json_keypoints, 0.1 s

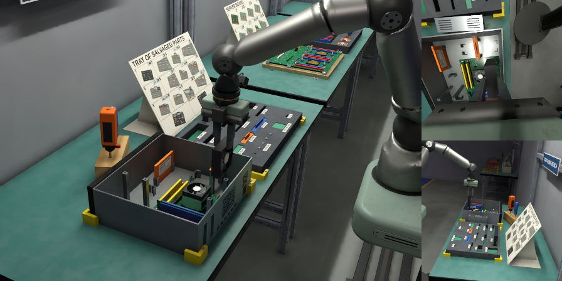R 487 237 207, 0 0 -100, -100 3 0, 24. Base. Camera 92 1221 800, 35 -80 -49, -91 -42 3
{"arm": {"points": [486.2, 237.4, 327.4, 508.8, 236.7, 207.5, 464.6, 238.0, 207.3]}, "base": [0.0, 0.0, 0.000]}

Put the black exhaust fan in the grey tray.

{"arm": {"points": [496.7, 190.7, 328.9, 507.0, 190.3, 209.0, 487.0, 190.9, 208.9]}, "base": [0.0, 0.1, 0.000]}
